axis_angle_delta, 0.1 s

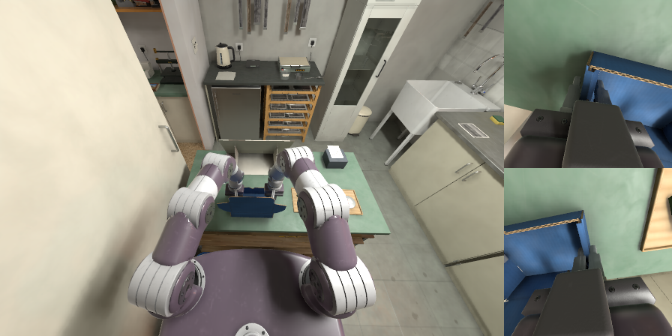R 478 -113 927, -4 0 -100, -3 -100 0, 9. L 494 104 899, -3 13 -99, -1 -99 -13, 29. Base. Head 0 52. Camera 14 -1 1793, 62 0 -78, 0 -100 0

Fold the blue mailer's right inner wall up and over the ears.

right position: -0.1 0.1 -0.4; rotation: 0.14 0.82 0.56 0.6; gripper: 0.0
left position: -0.1 0.3 -1.0; rotation: 0.98 0.14 0.13 4.4; gripper: 0.0
base: 0.0 0.0 0.0
